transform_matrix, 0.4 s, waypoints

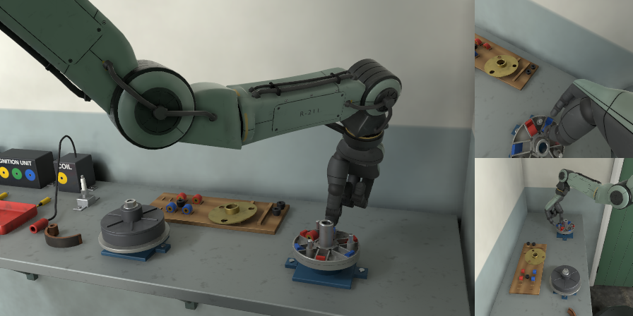R 472 -436 80, -28 24 -93, 93 -16 -33, 13, tips 19 34 149, 20 78 150, 9 54 80, -13 49 72. Base. Camera -351 -447 493, 92 20 -34, 20 -98 -5
matrix: 0.224 0.932 -0.284 0.472 0.958 -0.157 0.240 -0.436 0.179 -0.325 -0.929 0.080; gripper: 0.013; thumb: 0.019 0.034 0.149; index: 0.020 0.078 0.150; middle: 0.009 0.054 0.080; ring: -0.013 0.049 0.072
base: 0.000 0.000 0.000

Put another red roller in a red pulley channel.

matrix: 0.239 0.930 -0.279 0.495 0.955 -0.172 0.243 -0.408 0.178 -0.325 -0.929 0.099; gripper: 0.010; thumb: 0.019 0.035 0.149; index: 0.020 0.077 0.151; middle: 0.008 0.053 0.088; ring: -0.013 0.049 0.079
base: -0.001 0.000 0.000
